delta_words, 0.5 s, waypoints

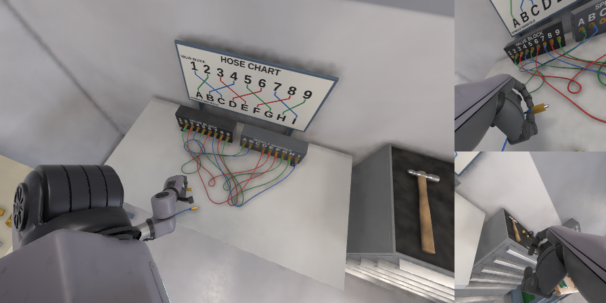R 371 600 -205, 49 87 11, 64 -45 62, 12, tips 16 27 109, 23 66 110, 5 44 74, -11 40 66, -27 37 59. L -189 833 251, 12 99 2, 15 0 -99, 0, tips 15 -34 108, 22 -55 109, 5 -45 63, -12 -43 56, -28 -40 51. Base. Head 59 62. Camera 896, 0 88 47, 100 0 0

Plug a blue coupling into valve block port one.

R right 0 cw 1 open 1t500500500i501500500m500500499r500500500l500500499 L left 5 away 12 tipnear 1 ccw 4 close 1t501493497i499506497m500500500r500500500l500499500 B500500500 E499500
